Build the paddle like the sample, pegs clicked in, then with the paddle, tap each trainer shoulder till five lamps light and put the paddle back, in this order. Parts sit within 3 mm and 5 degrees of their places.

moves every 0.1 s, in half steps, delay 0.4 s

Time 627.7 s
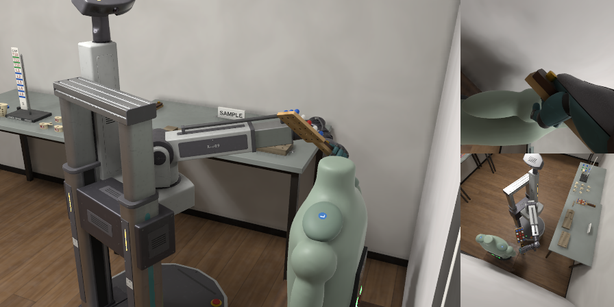C523 R594674629470553421579468448000t517548612i519532573m505528575r495528567l486526583e561657679

R453442455469510549500i500498501
R455444458470512548500
R456446462472514547500
R456448465475516547500
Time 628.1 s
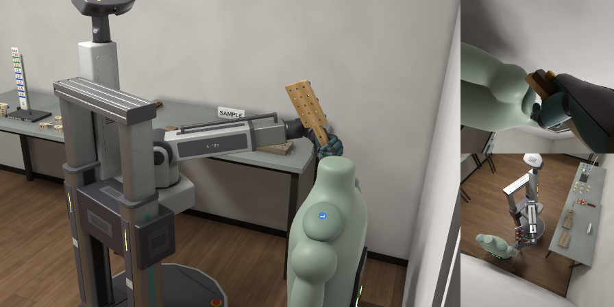C523 R584659616459520411588484455000t517548612i519532573m505528575r495528566l487525581e555653671

R459450470475518547500
R461450473475522547500
R462452478476524546500
R463452479478524542500
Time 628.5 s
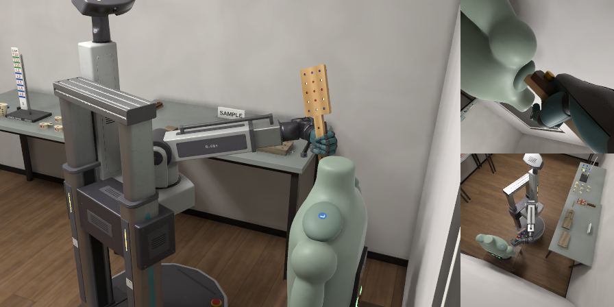C523 R574646607451485414586504450000t517547612i519531574m505528574r495529566l487524580e550653664

R464454484478526542500
R466456487480528544500
R469458490481530543500
R470458492482532540500
